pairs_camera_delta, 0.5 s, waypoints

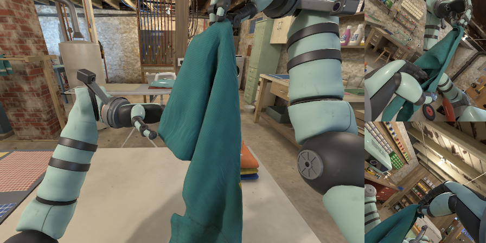R 53 -131 220, -63 78 -2, -62 -52 -60, 0, tips 14 36 105, 18 48 105, 5 44 107. L -29 15 269, 45 45 -77, -89 18 -42, 27, tips 13 -19 104, 18 -59 105, 4 -59 105. Base. Head -3 9. Camera 480, 1 -91 -41

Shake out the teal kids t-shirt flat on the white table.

R: position x=+0 y=+0 z=+0 thumb thumb_x=+1 thumb_y=+20 thumb_z=-9 index index_x=-1 index_y=-10 index_z=-4 middle middle_x=-1 middle_y=-9 middle_z=-4 | L: position x=+0 y=+0 z=+0 grip=-16 thumb thumb_x=+0 thumb_y=-7 thumb_z=+0 index index_x=+0 index_y=+10 index_z=+0 middle middle_x=+0 middle_y=+10 middle_z=+0 | base forward=+0 left=+0 turn_left=+0.0 | head pan=+0.0 tilt=+0.1
